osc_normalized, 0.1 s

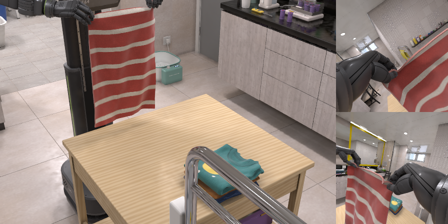R 526 -216 1326, 14 75 -65, 77 33 55, 0, tips 13 36 103, 18 47 106, 4 49 105, -10 43 103, -24 45 92. L 525 26 1327, 49 -23 -84, -84 11 -52, 0, tips 15 -37 102, 18 -48 105, 3 -48 105, -11 -43 102, -23 -46 92. Base. Camera 1867 -761 1776, -73 47 -50, 54 84 -1

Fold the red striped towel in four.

[-0.005, 0.003, 0.002, 0.000, 0.000, 0.000, 1.00, 0.000, 0.000, 0.000, 0.000, 0.000, 0.000, 0.000, 0.000, 0.000, 0.000, 0.000, 0.000, 0.000, 0.000, 0.000, -0.005, 0.003, 0.002, 0.000, 0.000, 0.000, 1.00, 0.000, 0.000, 0.000, 0.000, 0.000, 0.000, 0.000, 0.000, 0.000, 0.000, 0.000, 0.000, 0.000, 0.000, 0.000, -0.066, 0.032, 0.000]
